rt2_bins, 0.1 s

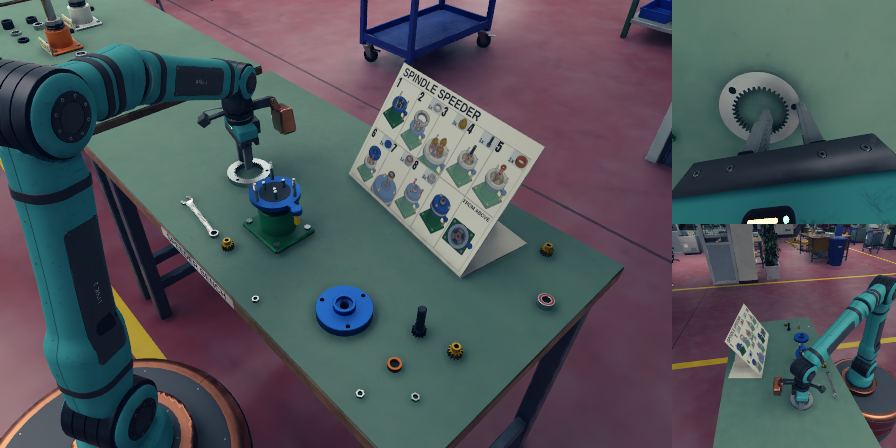R 568 367 25, 0 2 -100, 10 99 2, 35. Camera 118 -678 789, 43 61 -66, 82 -58 -1

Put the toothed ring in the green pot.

0 128 128 131 128 128 128 174
